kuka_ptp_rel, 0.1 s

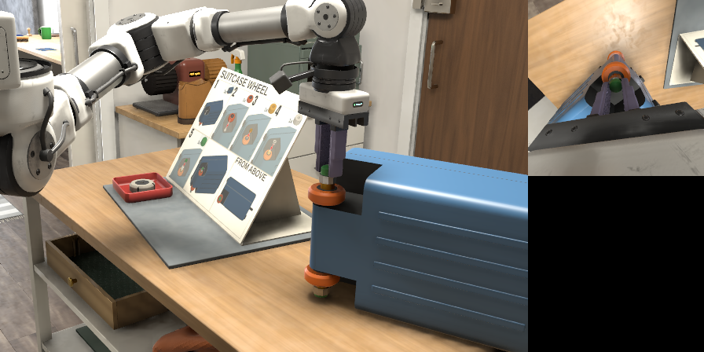R joints -38 103 75 107 73 99 114, 674 -138 224, 0 0 -100, 11 99 0, 21. Torso joints 686. Camera 17 -795 519, 59 74 -32, 78 -62 2

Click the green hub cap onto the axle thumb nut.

PTP_REL {A1 0.02, A2 0.00, A3 0.02, A4 -0.05, A5 0.03, A6 -0.01, A7 0.02}
GRIP(43.5)
